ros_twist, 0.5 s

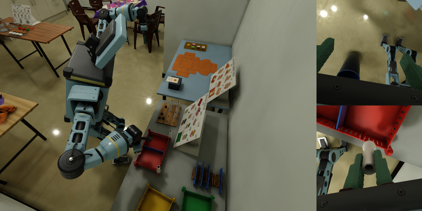R 292 -417 156, 0 1 -100, 15 -99 -1, 18. L 412 434 482, 0 0 -100, 0 -100 0, 110. Base. Camera 372 -850 1070, 8 65 -75, 99 -12 0

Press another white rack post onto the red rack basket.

right_twist: {linear: {x: -0.063, y: -0.080, z: -0.029}, angular: {x: 0.00, y: 0.00, z: 0.00}}
right_gripper: {position: 0.000}
left_twist: {linear: {x: 0.000, y: 0.000, z: 0.000}, angular: {x: 0.00, y: 0.00, z: 0.00}}
left_gripper: {position: 0.110}
cmd_vel: {linear: {x: 0.000, y: 0.000}, angular: {z: 0.000}}
